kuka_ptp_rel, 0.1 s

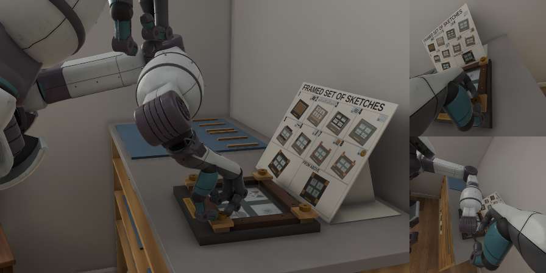R joints 140 98 -44 120 132 -103 -4, 342 -445 384, 0 0 -100, 71 71 0, 16, tips 24 32 133, 26 84 135, 8 55 93. L joints 140 -14 -95 101 72 -103 130, 525 -337 45, 2 -1 -100, -96 -30 -1, 8, tips 24 -38 134, 26 -79 136, 9 -54 92. Torso joints 281. Base. Camera 167 -1109 427, 38 89 -24, 92 -39 0

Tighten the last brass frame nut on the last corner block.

R: PTP_REL {A1 0.01, A2 0.12, A3 -0.03, A4 -0.01, A5 0.04, A6 0.01, A7 -0.11}
R: GRIP(16.4)
L: PTP_REL {A1 0.00, A2 -0.07, A3 0.00, A4 -0.04, A5 0.00, A6 -0.04, A7 0.01}
L: GRIP(0.0)
L: SET_thumb({thumb_x -0.2, thumb_y 7.2, thumb_z -0.7})
L: SET_index({index_x -0.5, index_y 1.6, index_z -0.8})
